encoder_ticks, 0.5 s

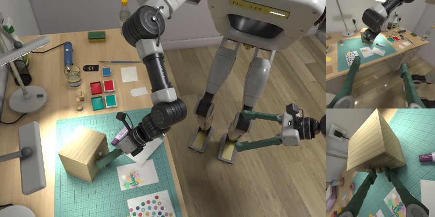R joints 127 5 -130 65 -76 -25 75, 772 -320 69, 44 -59 -68, -85 -2 -53, 27. L joints 89 42 -40 108 -66 13 -123, 581 86 258, 7 -88 -48, -100 -6 -5, 124. Torso joints 309. Camera 1182 35 993, -60 -22 -77, -39 92 5
3495,2109,570,2783,1186,1766,2905,27,3057,2528,1589,3276,1299,2193,654,124,309

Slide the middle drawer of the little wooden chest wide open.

3492,2105,570,2778,1186,1767,2904,12,3057,2529,1589,3276,1299,2194,654,124,309
